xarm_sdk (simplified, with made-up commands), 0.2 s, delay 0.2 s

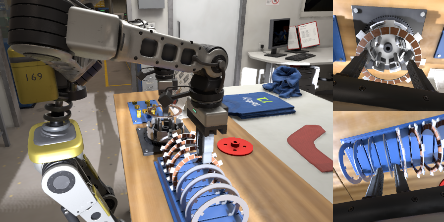R 263 -487 160, 0 0 -100, 17 98 0, 22. L 332 -112 121, 0 0 -100, 36 93 0, 81. Base. Camera -13 -915 468, 37 85 -37, 91 -41 -2
right.set_servo_cartesian([263.3, -487.4, 159.8, -179.8, -0.1, 170.0])
right.set_gripper_position(170)
left.set_servo_cartesian([332.4, -112.0, 120.9, 179.9, -0.2, 158.9])
left.set_gripper_position(625)
base.move(0.0, 0.0, 0.0)

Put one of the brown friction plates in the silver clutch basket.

right.set_servo_cartesian([262.7, -486.5, 153.3, -179.9, -0.1, 170.0])
left.set_servo_cartesian([331.7, -113.1, 111.0, 179.9, -0.2, 158.4])
left.set_gripper_position(638)
base.move(-0.1, 0.0, 0.0)
